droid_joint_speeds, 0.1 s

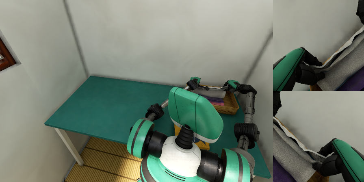R joints 101 17 -33 28 75 -52 -42, 856 -210 926, 40 24 -89, 75 47 46, 5, tips 15 36 125, 21 56 127, 5 55 126, -13 48 122, -28 49 109. L joints 88 5 -44 65 10 -62 37, 807 10 923, 47 -4 -88, -88 7 -47, 5, tips 16 -34 126, 24 -54 127, 4 -54 126, -12 -46 121, -28 -49 109. Torso joints 107. Base. Camera -269 20 1651, 69 37 -62, 45 -89 -4

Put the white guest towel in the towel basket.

[-0.20, 0.17, -0.04, 0.46, -0.08, -0.07, 0.27, 1.00, 0.000, 0.000, 0.000, 0.000, 0.000, 0.000, 0.000, 0.000, 0.000, 0.000, 0.000, 0.000, 0.000, 0.000, 0.000, -0.02, 0.05, -0.07, 0.10, 0.08, -0.11, 0.06, 1.00, 0.000, 0.000, 0.000, 0.000, 0.000, 0.000, 0.000, 0.000, 0.000, 0.000, 0.000, 0.000, 0.000, 0.000, 0.000, -0.002, 0.000, 0.000, 0.00]
